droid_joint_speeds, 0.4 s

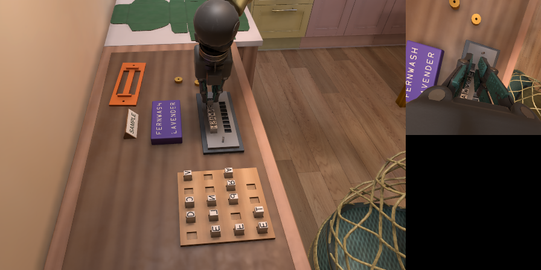R joints 122 15 48 104 -74 -72 -31, 716 -47 71, 8 -33 -94, -97 -25 0, 15. Torso joints 529. Camera 630 606 555, 11 -71 -70, -99 -16 1

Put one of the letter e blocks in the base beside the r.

[-0.02, -0.01, -0.02, 0.00, -0.03, 0.04, 0.02, 0.91, 0.000]
